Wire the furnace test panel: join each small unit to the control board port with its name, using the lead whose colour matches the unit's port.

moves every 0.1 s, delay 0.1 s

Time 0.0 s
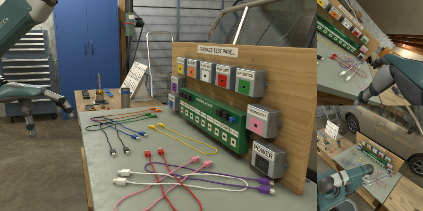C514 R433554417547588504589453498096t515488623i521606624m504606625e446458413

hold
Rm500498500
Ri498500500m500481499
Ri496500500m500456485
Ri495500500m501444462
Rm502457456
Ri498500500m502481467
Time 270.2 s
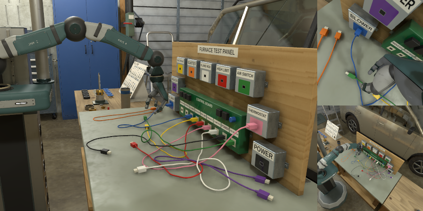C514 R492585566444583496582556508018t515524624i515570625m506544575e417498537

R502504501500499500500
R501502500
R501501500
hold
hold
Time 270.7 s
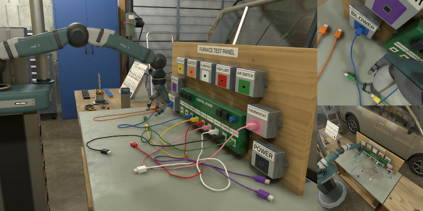C514 R493587566444583495582556509018t515524624i515570625m506544575e418500538

R500500500
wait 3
R495501508500497500500t500502500i500498500m500500499
R489503517500494500500t501506499i501494499m500500497
R483504526500492500500t500502500i500498500m500500499
R481505529500491500500t500505499i500495499m500500499
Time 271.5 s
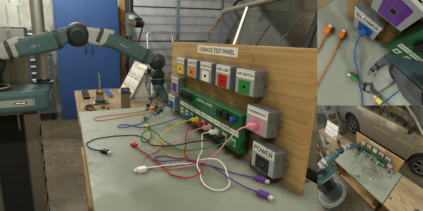C514 R490588571444583492582556514014t516527624i516567625m507544573e416498541

R484508524500491500500t499498501i499502501m500500502
R489509517500494500500
R494511509500497500500
R498511502i500501500
R501508495500501500500
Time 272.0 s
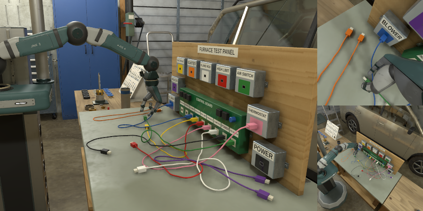C514 R484592580446583486580556522016t515525625i515568626m507544574e415499545

R502504491500502500500
R502501489500502500500
R502500489500502500500
R502500490
R502500492500501500500t500506500i500495500
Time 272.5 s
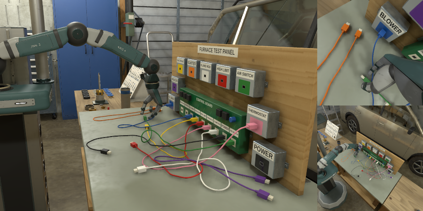C514 R485594575445583487580556520016t515525625i515568625m507544574e416499543

R502501495500501500500
R502502498i500495500
R502502500t500505499i500496499m500500499
R502502501t500501500i500499500m499500500
R502502501
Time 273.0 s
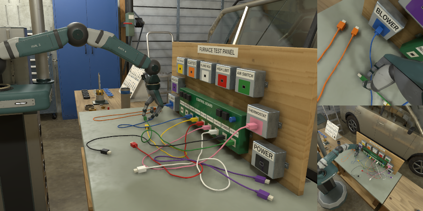C514 R486595574445583488580556519006t515532624i515562625m507544574e416500542

hold
R499501499
R496501499501500498500
R494501498502501496500
R493501498502501495500t500501499i499502500
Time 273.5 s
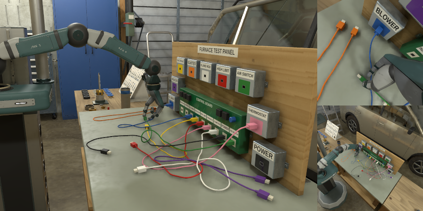C514 R486595574447584488582554520007t515531625i516561625m506544574e415497542

R493501498503501493500
R493501498503500492500i499502501
R492502498504500490500
R493502498505501488500t501502500
R492503498506502485500i500503501
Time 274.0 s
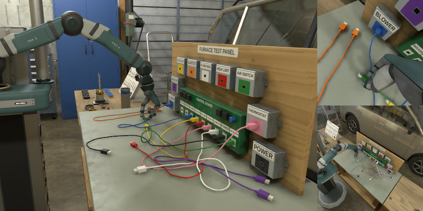C514 R483595573460591494589540521007t515530624i515562626m506544574e410485540

R492503497507502483500t501501500i500499500
R493503497506501484500t501505499i501494499m501500499
R494503498506501486500t501509498i502490497m501500497
R495502499505501487500
R495501499505501488500i501492498m500500497
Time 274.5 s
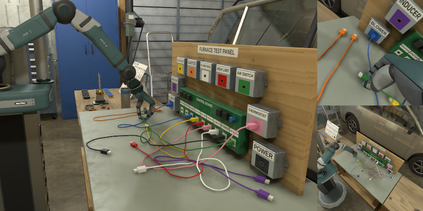C514 R481596572486599506597512522006t515531624i516559625m507544573e405476538

R497501499503500492500m500500497
R499501499501500497500m500500497
Rm500500497
hold
Rm500500497
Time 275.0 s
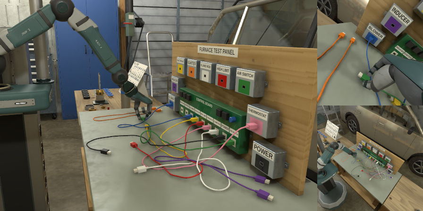C514 R481596572495599509598502522006t515531625i516559626m507544567e404475538

hold
R499501500502502500500
R498501500510513501500t500507498i501493498m500500497
R497502499519524501500i501494498
R496503499526530499500i501493498m500500499
R495504499531531496500
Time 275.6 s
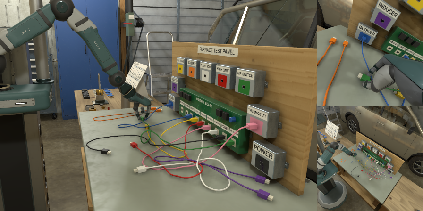C514 R480596573502594533600500494006t514531624i516559626m507544564e404474537

R493505500533529492500
R493507501534524490500i501493498m500500501
R493508502533519488500
R494508502531514487500
R495508502527510487500t500506499m500500501
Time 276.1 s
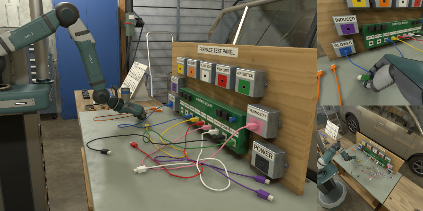C514 R478597575537559572589500455006t516531624i516560626m507544565e410484540

R496507502522506488500
R497504501514503492500
hold
hold
hold
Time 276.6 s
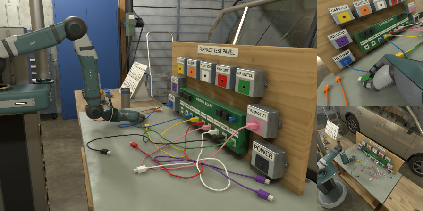C514 R478597575547538580586499450006t516531625i516560626m507544566e414494542

R500500500t500511497i501489496
R500497500t501517495i503483494
R499490500t501520494i503481493m500500498
R498480500
R497464499m500501498
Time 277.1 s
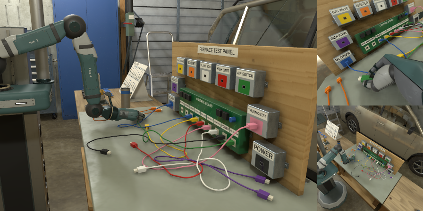C514 R477593575547538580586500450005t515532624i516559626m507544565e413490541

R495451499m500501498
R495441497
R496436495500501500500
R499439487500502500500
R504445477501505500500
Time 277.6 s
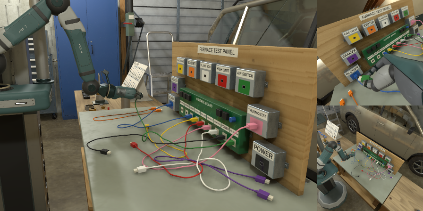C514 R476564572548538579586500448005t515532624i516559626m507545563e396464534

R511453465501507500500
R516460455501510500500
R519464449501511500500
R520465446501512501500
R520465444500512501500
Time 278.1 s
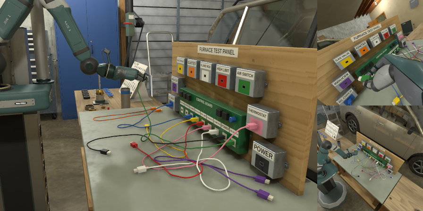C514 R484542549560537571576502435005t515532624i516559626m507545563e383452522

R520465444500511500500
R520465444500511500500
R521466443501511500500
R521469442501511500500
R521474442501511500500
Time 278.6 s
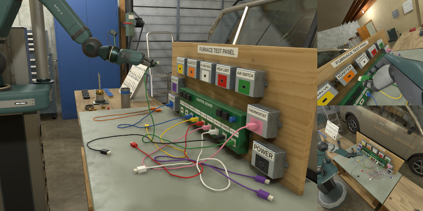C514 R495524520573536558561503421005t515532624i516559626m507545563e374447513

R522484441501511500500
R524495440500511500500
R525506439500510500500
R526514438501510500500
R526518437501510499500
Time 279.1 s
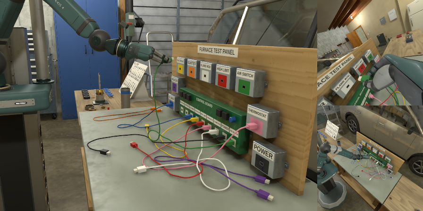C514 R509523490582536544546504411005t515532625i516559626m507545563e383452505

R526519437501510499500
R526519437501509500500
R526518438501508500500
R528517442500507499500
R530516449500506499500
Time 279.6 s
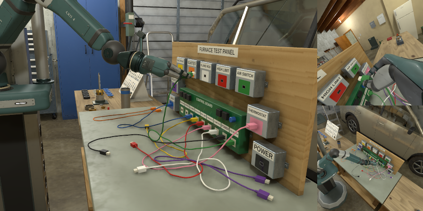C514 R523531459588535532532506405005t515532625i516559626m507545563e398466494

R534514463
R538511479
R538508492500499500500
R535507501500498500500
R529506504
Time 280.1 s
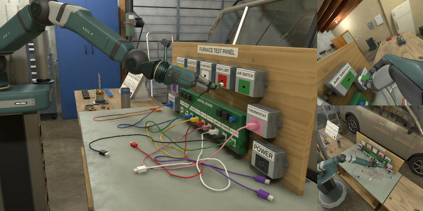C514 R542536449589535531530506405005t515532625i516559626m507545563e410484488

R524506504500499499500
R516504502500499499500
R508503501
R504501501
hold
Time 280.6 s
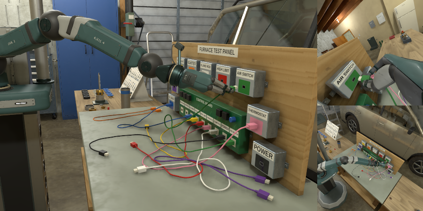C514 R550538450588534532532506405005t515532625i516559626m507545563e415493488

R502500500
hold
R500500500
hold
hold
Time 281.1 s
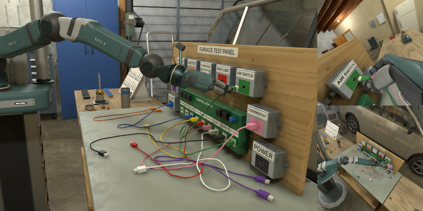C514 R551538450588534532532506405005t515532625i516559626m507545563e415494488

hold
hold
R503501501
R507501502
R510502502500499501500
R510501502
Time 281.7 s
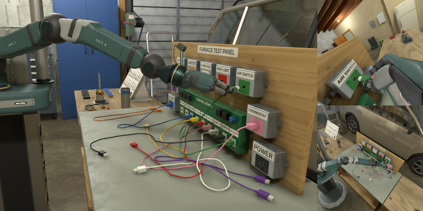C514 R553539451588534533533506406005t515532625i516559626m507545563e416497488

R507501502
R504500501
R503499501
R504499501
R504500502
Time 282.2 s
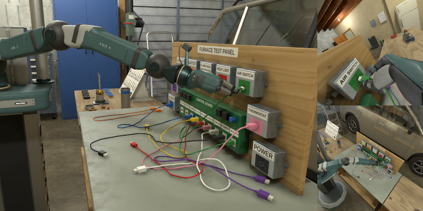C514 R556539451588535533533506406005t515532625i516559626m507545563e418502488

R503500501500500500500
hold
hold
R502500501
R503500501
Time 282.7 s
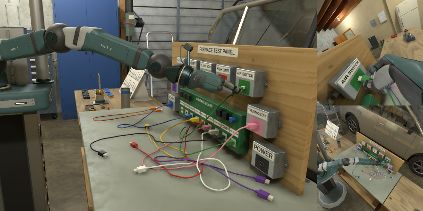C514 R557539452587535534534506406005t513532624i516559626m507545563e418503488

R503499500t504519494
R503498500
R502496501
R502496501500500499500t506519494
R502496501
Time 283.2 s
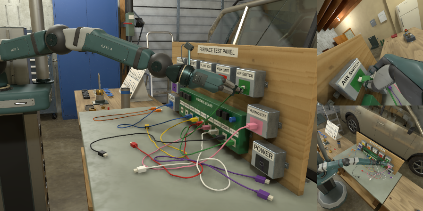C514 R557538452587535534534506406005t512533624i516559626m507545563e418503488

R503497502
R503497502
R504498503
R504499504t507519494
R503499505500499500500
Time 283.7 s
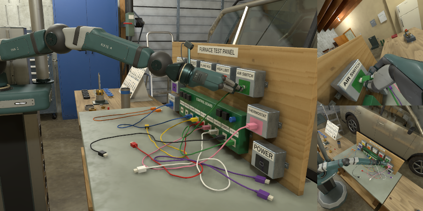C514 R557537452588535534534506406005t512533624i516559626m507545563e418503488

R502499505
R502499506
hold
R503499506
R504499507
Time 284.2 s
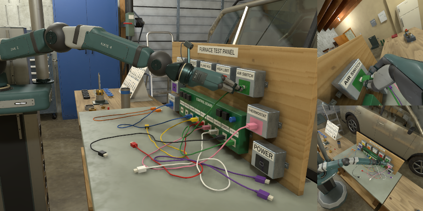C514 R557538452587535534534507406005t513533624i515560626m507545563e418502488

Rt507518494
hold
hold
R503498509t507528488i506470486m500499501
R502496511500499499500t508539479i509460476
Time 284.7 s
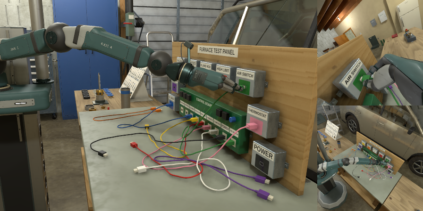C514 R557537453587535534534507406004t514533624i515560626m507545563e418502489

R502496511i509459475
R503497510500499500500m500500499
R504498511
R504498512
R505498513
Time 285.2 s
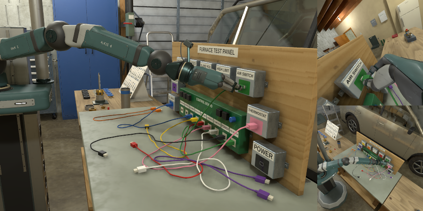C514 R557537453587535535534507406003t516535624i515561626m507545563e418501489

R507499514500498499500
R507499515
R508499515t505537479
R509499515500498500500
R509499515
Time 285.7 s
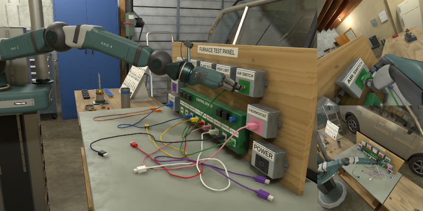C514 R558537454587535535535507407002t514537623i515563626m507545563e419503489

R507501514
hold
R506501512
R507501510
R507500510
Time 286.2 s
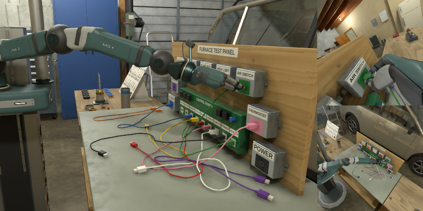C514 R559537455587535535535507407001t513539622i515565626m507545563e419505489

R507499511
R507499513
R507499515
R507500516
R507501515
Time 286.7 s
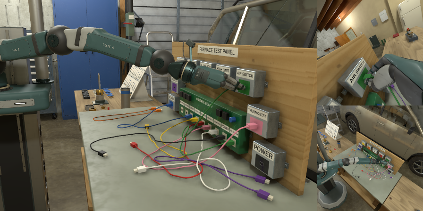C514 R559537455587535535535507407001t513539622i515565626m507545563e419504489

R505501511
R503500508
R501499505
R500499504500500500500
R500499504
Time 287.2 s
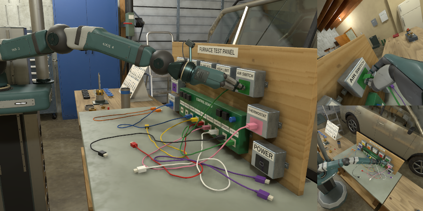C514 R558537455587535535535507407001t514539622i515565626m507545562e419503489

R500499504
R500499504
hold
Rt504527487i507464484
Rt501510497i502487497
R499498503t500499500i500501500
R498496503t500498500i500504500
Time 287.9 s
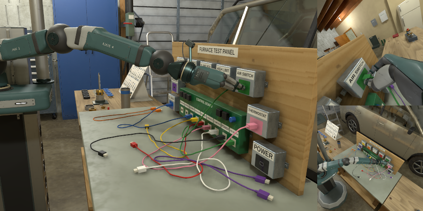C514 R558537455587535535535507407003t514537623i515565627m507545562e419503489

R496494502t500496499i500505499
R490489502t501490501i500505499m500499505
R482486500500501500500t501490501i500503499m500498507
R472483498t501491501i500503499m500498507
R462485495500502500500i500499500m499500506
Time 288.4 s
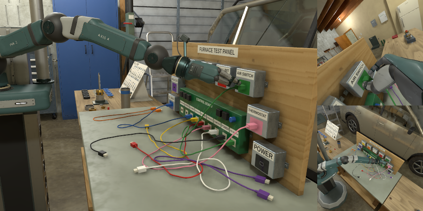C514 R551531455588535534534506406016t515527624i515572625m507543569e414489490

R454490493500503500500t500497501m499501505
R449497493500503501500
R449508499499502502500
R452518508
R456528519498499502500m500500501
